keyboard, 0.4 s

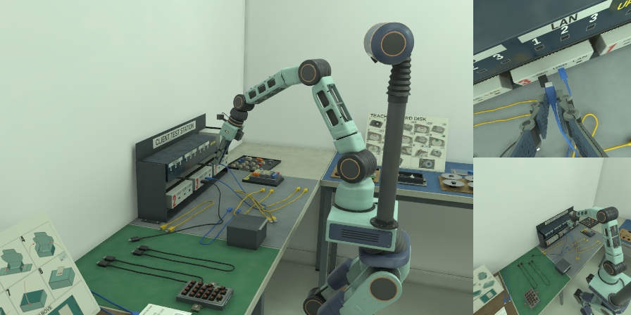R -70 560 1945, -38 91 16, 42 1 91, 15. Base. Camera 1536, 0 27 96, 100 -2 0

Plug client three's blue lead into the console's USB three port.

> a47 r22 s24 q5 x15
